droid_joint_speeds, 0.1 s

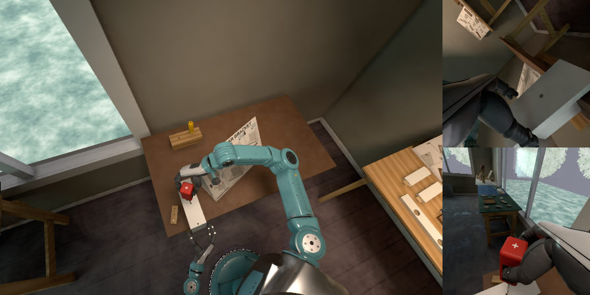R joints 90 58 -56 103 95 -71 45, 523 -192 1142, -13 53 -84, 98 21 -3, 36, tips 13 20 125, 21 70 125, 4 71 125. L joints 17 13 -48 94 -71 27 -5, 421 -116 856, 80 -60 4, 60 80 0, 87, tips 15 5 125, 21 -95 127, 4 -99 125. Torso joints 284. Base. Camera 356 -54 1910, 17 -42 -89, -86 -50 7

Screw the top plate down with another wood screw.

[-0.02, 0.01, 0.01, 0.02, -0.02, 0.05, -0.01, 0.78, 0.017, -0.001, 0.000, 0.000, 0.000, 0.000, 0.000, 0.000, 0.000, 0.15, -0.14, -0.01, -0.20, 0.01, 0.02, 0.00, 0.10, 0.000, 0.000, 0.000, 0.000, 0.000, 0.000, 0.000, 0.000, 0.000, 0.000, 0.000, 0.000, 0.00]
